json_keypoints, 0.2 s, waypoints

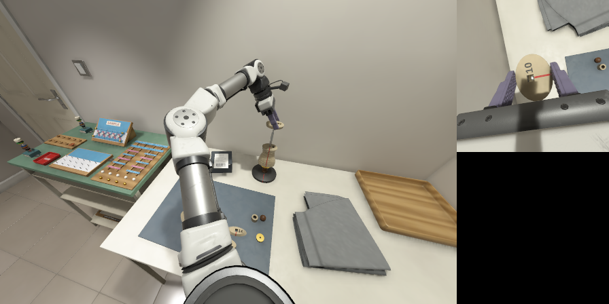R 854 -98 328, -7 -52 -85, -99 12 1, 56. Base. Head 9 40. Camera 254 13 651, 75 12 -65, 15 -99 0
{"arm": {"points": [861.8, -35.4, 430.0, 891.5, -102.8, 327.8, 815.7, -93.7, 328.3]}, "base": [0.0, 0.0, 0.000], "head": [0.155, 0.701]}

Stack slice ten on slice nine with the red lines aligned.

{"arm": {"points": [860.2, -35.5, 423.1, 886.7, -102.0, 321.1, 820.2, -94.6, 321.0]}, "base": [-0.1, 0.2, 0.000]}
